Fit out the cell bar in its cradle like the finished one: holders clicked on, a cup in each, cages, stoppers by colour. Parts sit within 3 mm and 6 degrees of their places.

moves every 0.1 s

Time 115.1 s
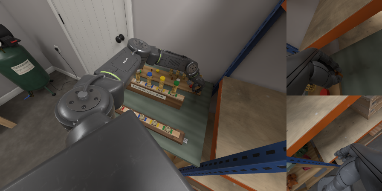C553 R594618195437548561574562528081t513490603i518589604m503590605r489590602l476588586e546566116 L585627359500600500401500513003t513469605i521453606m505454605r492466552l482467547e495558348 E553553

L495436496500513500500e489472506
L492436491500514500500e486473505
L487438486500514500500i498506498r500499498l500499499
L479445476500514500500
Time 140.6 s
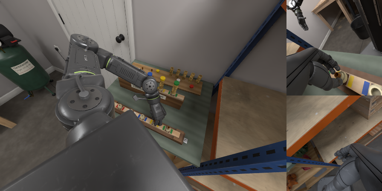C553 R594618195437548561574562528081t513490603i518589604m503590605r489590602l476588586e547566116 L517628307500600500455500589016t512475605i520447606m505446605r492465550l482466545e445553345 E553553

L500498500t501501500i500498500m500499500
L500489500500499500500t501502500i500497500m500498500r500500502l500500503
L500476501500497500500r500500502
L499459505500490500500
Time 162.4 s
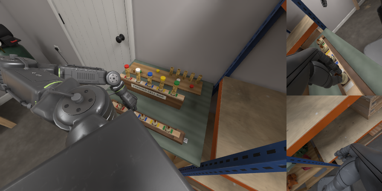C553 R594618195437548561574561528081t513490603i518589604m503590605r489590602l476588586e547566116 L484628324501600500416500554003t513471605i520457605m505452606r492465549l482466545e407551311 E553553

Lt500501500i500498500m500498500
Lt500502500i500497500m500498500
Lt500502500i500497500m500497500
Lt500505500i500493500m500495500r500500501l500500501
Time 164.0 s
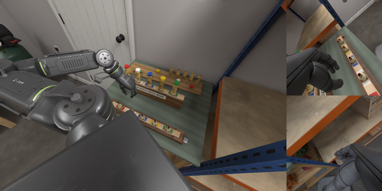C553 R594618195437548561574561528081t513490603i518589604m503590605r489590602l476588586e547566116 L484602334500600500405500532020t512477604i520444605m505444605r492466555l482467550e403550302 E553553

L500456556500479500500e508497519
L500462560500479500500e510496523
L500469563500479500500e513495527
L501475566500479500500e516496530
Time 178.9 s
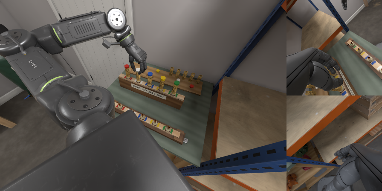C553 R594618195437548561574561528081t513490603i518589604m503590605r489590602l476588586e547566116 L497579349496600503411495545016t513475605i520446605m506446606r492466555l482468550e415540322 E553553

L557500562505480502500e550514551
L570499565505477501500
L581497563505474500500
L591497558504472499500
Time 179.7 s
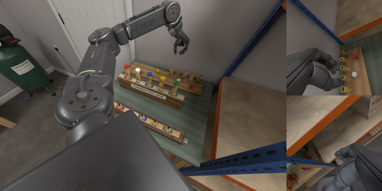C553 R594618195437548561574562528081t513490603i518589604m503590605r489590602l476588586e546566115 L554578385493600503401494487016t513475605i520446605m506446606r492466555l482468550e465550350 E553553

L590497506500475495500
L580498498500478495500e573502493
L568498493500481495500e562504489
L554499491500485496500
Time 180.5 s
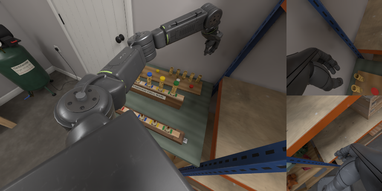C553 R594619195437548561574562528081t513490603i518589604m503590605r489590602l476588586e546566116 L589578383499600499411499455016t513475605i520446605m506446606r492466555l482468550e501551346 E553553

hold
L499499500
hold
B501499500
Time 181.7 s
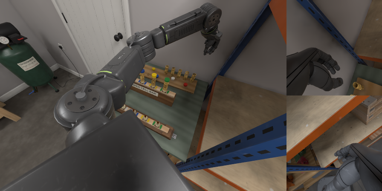C553 R592619195437548561574562528081t513490603i518589604m503590605r489590602l476588586e544566116 L588578383500600500411500455016t513475605i520446605m506446606r492466555l482468550e499551347 E553553

hold
hold
hold
hold
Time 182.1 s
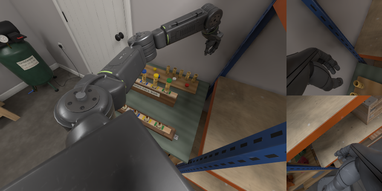C553 R594619195437548561573562528081t513490603i518589604m503590605r489590602l476588586e546566116 L590578383500600500411500455016t513475605i520446605m506446606r492466555l482468550e500551347 E553553

hold
hold
hold
hold
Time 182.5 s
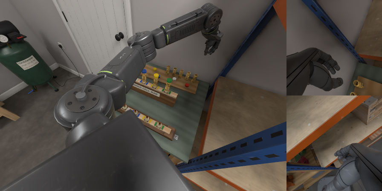C553 R594618195437548561574561528081t513490603i518589604m503590605r489590602l476588586e546566115 L590578383500600500411500455016t513475605i520446605m506446606r492466555l482468550e501551346 E553553

hold
L500499500
L500497503
L502499506500499500500t500503500i500498500m500498500
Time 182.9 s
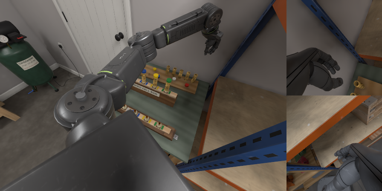C553 R594619195437548561574562528081t513490603i518589604m503590605r489590602l476588586e546566116 L590578384500600500411500455016t513475605i520446605m506446606r492466555l482468550e501551346 E553553

L505517510500497500500t500508500i500492500m500492500
L507539512500495500500t500508500
L507558513500494500500
L506566511501494500500t500503500
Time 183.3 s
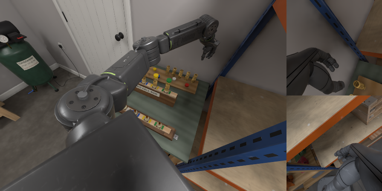C553 R594619195437548561574562528081t513490603i518589604m503590605r489590602l476588586e546566116 L592591388499600499413499450031t513482605i520439605m506439606r492466555l482468550e505554344 E553553

L504566509501494500500
L502563506501494499500
L500552504500495499500
L499540502500496499500
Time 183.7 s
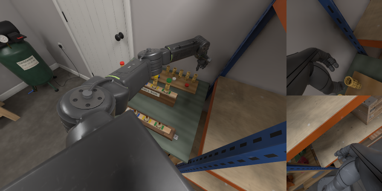C553 R594618195437548561574562528081t513490603i518589604m503590605r489590602l476588586e546566116 L594611390500600500417500445032t512483605i520438605m506438606r492466555l482468550e509563341 E553553

L499523500
hold
hold
hold
hold
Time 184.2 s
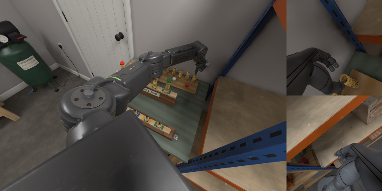C553 R594619195437548561574562528081t513490603i518589604m503590605r489590602l476588586e546566116 L594615390500600500417500444032t512483605i520438605m506438606r492466555l482468550e510566340 E553553

hold
hold
L497498499
hold
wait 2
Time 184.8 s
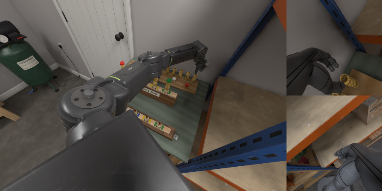C553 R594618195437548561574562528081t513490603i518589604m503590605r489590602l476588586e546566116 L593615390500600500417500444032t512483605i520438605m506438606r492466555l482468550e509566340 E553553

hold
L499511501
L499522501
L498529501
L499527500
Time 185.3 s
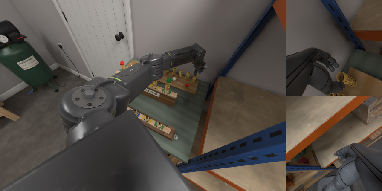C553 R594619195437548561574562528081t513490603i518589604m503590605r489590602l476588586e546566116 L593621390500600500417500444032t512483605i520438605m506438606r492466555l482468550e511568339 E553553

L498520500
L499512499
L498506500
hold
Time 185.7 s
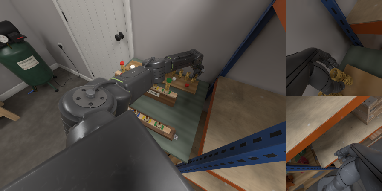C553 R594619195437548561574562528081t513490603i518589604m503590605r489590602l476588586e546566116 L593627390500600500417500444032t512483605i520438605m506438606r492466555l482468550e513570337 E553553

hold
Lt500496500i500503500m500504500
Lt500494500i500505500m500506500
Lt500494500
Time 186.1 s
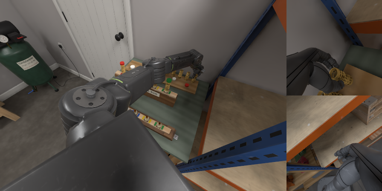C553 R594619195437548561574562528081t513490603i518589604m503590605r489590602l476588586e546566116 L593627390500600500417500444025t513480605i520442605m506442606r492466555l482468550e513570337 E553553

Lt500495500i500505500m500506499
Lt500495500i500505500m500506500
Lt500498500i500505500m500506500
Li499501500m500501500
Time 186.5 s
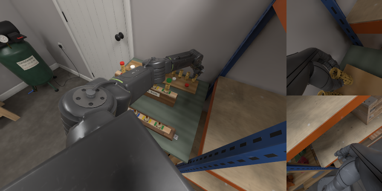C553 R594619195437548561574562528081t513490603i518589604m503590605r489590602l476588586e546566116 L593627390500600500417500444019t513478605i521446606m506447606r492466555l482468550e513570337 E553553

Lt501493498i499502499m499502498r500500499l500499500
L499498499t501489497i499503499m499503498r500500497l501499498
L499490499
L498479498500501501500i499505499m500505498e492489507
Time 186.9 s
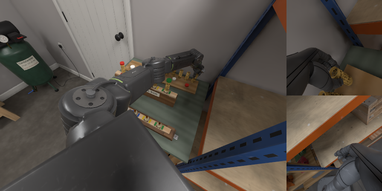C553 R594619195437548561574562528081t513490603i518589604m503590605r489590602l476588586e546566116 L593625390500600500417500444018t513476604i520445606m505446606r492466553l482467548e512570337 E553553

L492467492500508500500r500500498l500500498
L485460484500515500500t500492498i499506498r500500498
L476459474500520500500r500500498l500500498
L471462468500523500500
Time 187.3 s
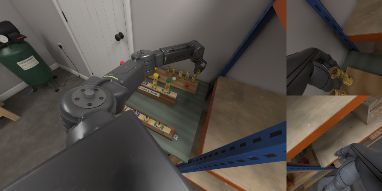C553 R594618195437548561574562528081t513490603i518589604m503590605r489590602l476588586e546566116 L589613385500600501409500458017t513476604i520446605m505447605r492466551l482467546e502566343 E553553

L468467463499523500500t500491498r500500498l500499498
L467471461499524500500
L467473460499524500500
L466475459499524501500i500504499r500499499l500499499e461491507
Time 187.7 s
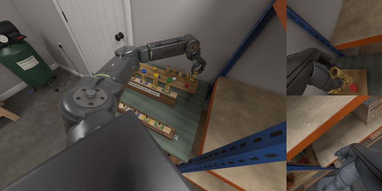C553 R594618195437548561574562528081t513490603i518589604m503590605r489590602l476588586e546566116 L578603372500600501401500484017t512476605i520446605m505447605r492466549l482466544e485565348 E553553

L466476459499524501500e463490505
L465478458499523500500e465489504
L465480458499524500500
L464482457499524500500r500499499l500500499
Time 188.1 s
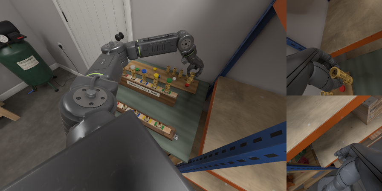C553 R594618195437548561574562528081t513490603i518589604m503590605r489590602l476588586e546566116 L567596357500600501401500512017t512476605i521446605m505447605r492465549l482465544e473561350 E553553

L464484457499524501500
L464486456499523501500
L464488456499523501500
L463491456499524500500
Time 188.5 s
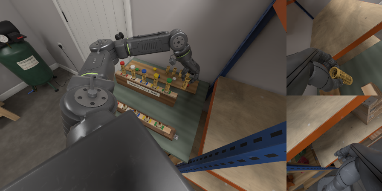C553 R594618195437548561574562528081t513490603i518589604m503590605r489590602l476588586e546566116 L555591343500600501407499538017t512476605i521446605m505447605r492464548l481465543e463559349 E553553

L463495456499524500500
L463500456499524500500
L463505455499524501500
L463510456499524501500
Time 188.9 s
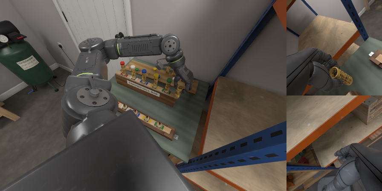C553 R594618195437548561574562528081t513490603i518589604m503590605r489590602l476588586e547566116 L543592328500600501421499562017t512476605i521446605m505447605r492464548l481465543e454557348 E553553

L464514456499523501500
L465516457499523500500
L465520458499523500500
L467523460499523500500
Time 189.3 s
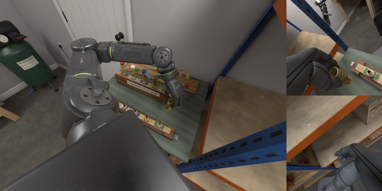C553 R594618195437548561574562528081t513490603i518589604m503590605r489590602l476588586e547566116 L531598313500600501441499581017t512476605i521446605m505447605r492464548l481465543e447556346 E553553

L471526465499522501500
L477527472499519501500
L485525483499513500500
L493520492t502491498i499505499m500504499
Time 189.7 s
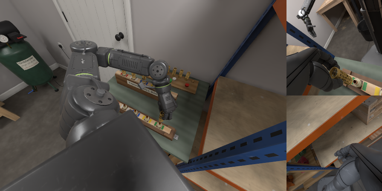C553 R594618195437548561574562528081t513490603i518589604m503590605r489590602l476588586e547566116 L524607305500600500458500591017t512476605i521446605m505447605r492464548l481465543e445558345 E553553

L497513498
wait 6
L500500500
hold
hold
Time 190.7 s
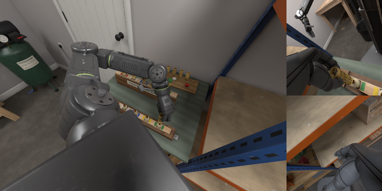C553 R594618195437548561574562528081t513490603i518589604m503590605r489590602l476588586e547566116 L524609304500600500459500591017t513476605i520446605m505447605r492464548l481465543e446559345 E553553

hold
L500507499
L499514498
L499518498e503504500
L499517499e503503500
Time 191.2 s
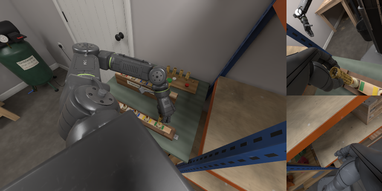C553 R594618195437548561574562528081t513490603i518589604m503590605r489590602l476588586e547566116 L524613304500600500459500591017t513476605i520446605m505447605r492464548l481465543e446560345 E553553

L499513500e502502500
L499509500e502501500
L499507500
L500505500
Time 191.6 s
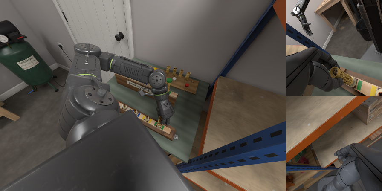C553 R594618195437548561574562528081t513490603i518589604m503590605r489590602l476588586e547566116 L524617304500600500459500591017t513476605i520446605m505447605r492464548l481465543e446560345 E553553

L499504499
hold
hold
hold
L500501500
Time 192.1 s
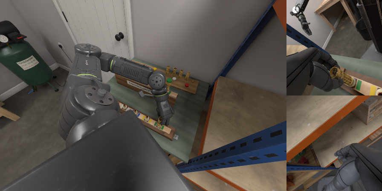C553 R594619195437548561574562528081t513490603i518589604m503590605r489590602l476588586e547566116 L524618304500600500459500591017t513476605i520446605m505447605r492464548l481465543e447561345 E553553

L500502500t500493498i499504499m500503499
Lt500498500i500501500m500501500
L499501500t500501500i500499500m500499500
Lt500501500i500499500m500499500
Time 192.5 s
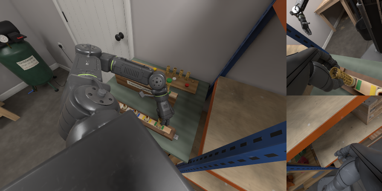C553 R594619195437548561574562528081t513490603i518589604m503590605r489590602l476588586e547566116 L524619304500600500459500591019t513477605i521445606m505446606r492464548l481465543e447561345 E553553

Lt500502500i500498500m500498500
Lt500502500i500497500m500497500
Lt500504500i500495500m500494500r500500501l500500501
Lt500503500i500497500r500501504l500501503
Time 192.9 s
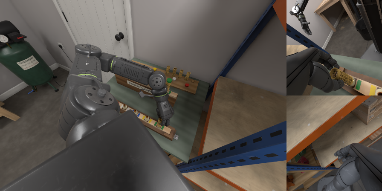C553 R594619195437548561574562528081t513490603i518589604m503590605r489590602l476588586e547566116 L524619304500600500459500591025t513480605i521442606m505443606r492464548l481465543e447561345 E553553

Lr500501503
Li499500500r500502503l501502504
L499498500r500502503l500500503
L499490500
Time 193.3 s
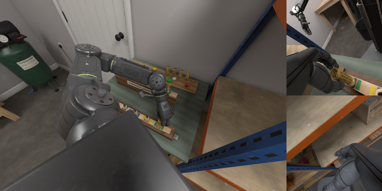C553 R594619195437548561574562528081t513490603i518589604m503590605r489590602l476588586e547566116 L524619304500600500459500591029t512482605i520440606m505439606r492466552l482467547e447561345 E553553

L500479501500499500500t500502500i500498500m500499500r500500502l500500501
L505466508500494500500r500499503l501501502
L510459516500487500500
L518459528500481500500r500500501
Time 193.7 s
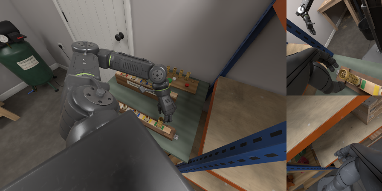C553 R594619195437548561574562528081t513490603i518589604m503590605r489590602l476588586e547566116 L525609306500600500453500588032t512483605i520438606m505439606r492466555l482467550e446558345 E553553

L522464536500478500500
L526469541500477500500
L528473544500476500500
L529476545500476500500
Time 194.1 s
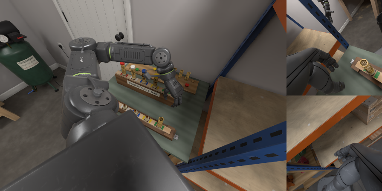C553 R594618195437548561574562528081t513490603i518589604m503590605r489590602l476588586e547566116 L534598320500600500432500573032t512483605i520438606m505438606r492467555l482467550e447555346 E553553

L530478546500476500500
L530481547501476500500
L530483547501476500500
L530486548501476499500
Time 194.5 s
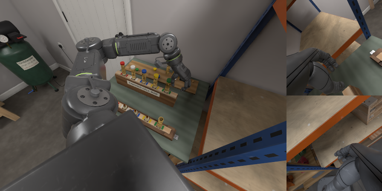C553 R594619195437548561574562528081t513490603i518589604m503590605r489590602l476588586e547566116 L544591336499600499414499551032t512483605i520438606m505438606r492467555l482467550e453556348 E553553

L531489548501476499500
L531495549501476499500e524502505
L531501549501476500500e527502505
L531507549501476500500
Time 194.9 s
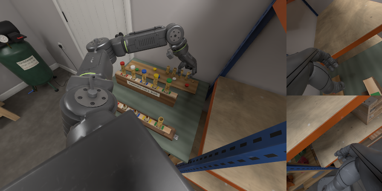C553 R594619195437548561574562528081t513490603i518589604m503590605r489590602l476588586e547566116 L555589352499600499403500525032t512483605i520438606m505438606r492467555l482467550e461558349 E553553

L531511548501476500500
L530516547502476500500
L529519547502476500500
L529522546502476500500
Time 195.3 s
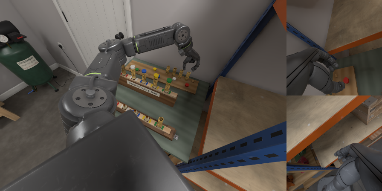C553 R594618195437548561574562528081t513490603i518589604m503590605r489590602l476588586e546566116 L565593369499600499400499497032t512483605i520438606m505438606r492467555l482467550e472560350 E553553

L529525545501476499500
L528528544502476499500
L527530543502476500500
L525533540502476500500
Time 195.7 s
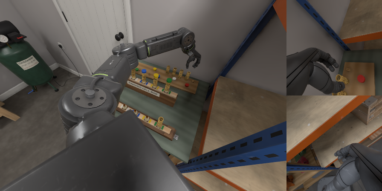C553 R594618195437548561574562528081t513490603i518589604m503590605r489590602l476588586e546566116 L575601384500600499405499469032t512483605i520438606m505438606r492467555l482467550e485563349 E553553

L523535536502477500500
L517534527502480500500
L511530518502485500500
L504520509501491500500
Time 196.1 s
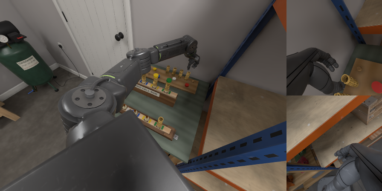C553 R594618195437548561574562528081t513490603i518589604m503590605r489590602l476588586e546566116 L582612395500600499415499447032t512483605i520438606m505438606r492467555l482467550e498566345 E553553

hold
L499503500501498500500
hold
hold
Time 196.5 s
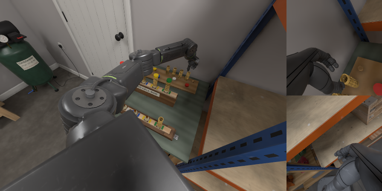C553 R594618195437548561574562528081t513490603i518589604m503590605r489590602l476588586e546566116 L583615396500600500417500444032t512483605i520438606m505438606r492467555l482467550e500567344 E553553

hold
L499511500
L498521500
L498528500
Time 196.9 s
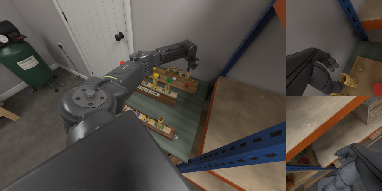C553 R594618195437548561574562528081t513490603i518589604m503590605r489590602l476588586e546566116 L583618396500600500417500444032t512483605i520438606m505438606r492467555l482467550e500568344 E553553

L499526500
L499519500
L499513499
L499506499
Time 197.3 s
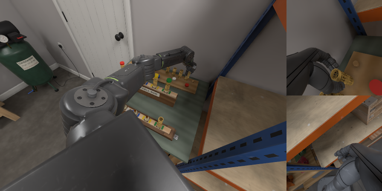C553 R594618195437548561574562528081t513490603i518589604m503590605r489590602l476588586e546566116 L582626396500600500417500444032t512483605i520438606m505438606r492467555l482467550e502571342 E553553

hold
hold
Lt500496500i500504500m500504500
Lt500494500i500506500m500506500
Lt500494500i500506500
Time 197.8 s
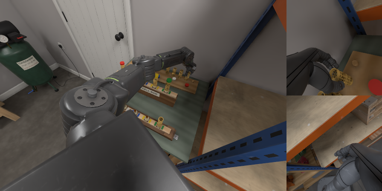C553 R594618195437548561574562528081t513490603i518589604m503590605r489590602l476588586e546566116 L582627396500600500417500444027t512481605i520441606m505441606r492467555l482467550e502571342 E553553

Lt500494500i500506500m500506500
Lt500495500i500506500m500506500
Lt500500499i500506500m500504500
Lt500495498i500502499m500502498
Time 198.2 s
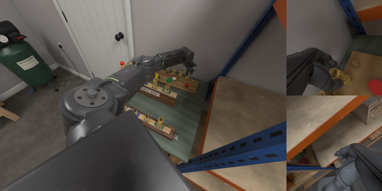C553 R594618195437548561574562528081t513490603i518589604m503590605r489590602l476588586e546566116 L583627396500600500417500444019t512478605i520447606m505446606r492467555l482467550e502571342 E553553

Lt501489497i499503498m500503497r500499499l500500499
L499498499t501487497m500503498r500500497l500500498
L498489499t501489498l501500498e497493504
L497477498500502500500t501491498i499504499m500505499l501500498e492488507
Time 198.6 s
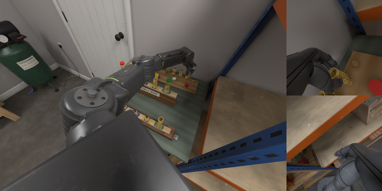C553 R594618195437548561574562528081t513490603i518589604m503590605r489590602l476588586e546566116 L582626396500600500417500444018t512476604i520446605m505445605r492466553l482467548e502571342 E553553

L493461494500508499500r500500498l501500498
L488450488500515500500r500500498l500500498
L480444480500520500500
L474445473500523500500r500500498l500500498
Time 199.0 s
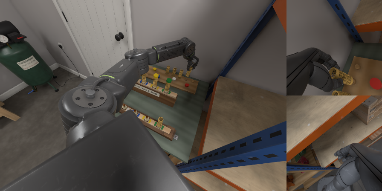C553 R594619195437548561574562528081t513490603i518589604m503590605r489590602l476588586e546566116 L580611393500600501410500455018t513476604i520446605m506445606r492467551l483467546e493566346 E553553

L468448467500524500500
L466451464499524500500
L464454461499524500500e458482507
L462457460499524500500r499499499l500499499
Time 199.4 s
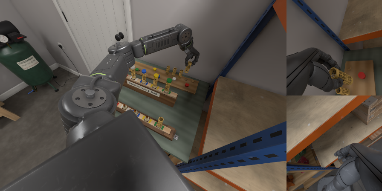C553 R594619195437548561574562528081t513490603i518589604m503590605r489590602l476588586e546566116 L569595381500600501402500481018t513476604i520446605m506445606r492467549l482467545e478561350 E553553

L461460458499524500500
L459463457499524501500
L458466455499524501500
L457470454499524501500
